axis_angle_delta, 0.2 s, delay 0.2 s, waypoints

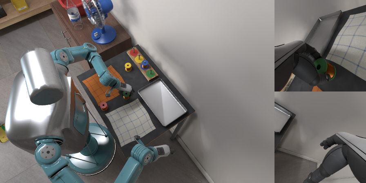R 542 -256 211, 0 0 -100, 99 10 0, 96, tips 15 -12 123, 21 106 124, 4 106 125. L 400 168 74, 0 0 -100, -100 6 0, 34, tips 15 -20 124, 22 -69 125, 4 -69 125. Base. Camera 419 -421 1250, 4 46 -89, 99 -12 -2

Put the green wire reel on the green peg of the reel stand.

right position: 0.0 0.1 0.1; rotation: -0.03 0.03 -1.00 0.7
left position: 4.1 3.9 6.3; rotation: 0.64 0.16 -0.75 0.3; gripper: 1.9; thumb: 0.2 -3.1 -1.0; index: -0.1 2.1 -0.7; middle: 0.1 1.2 -0.4
base: 0.0 0.0 0.0
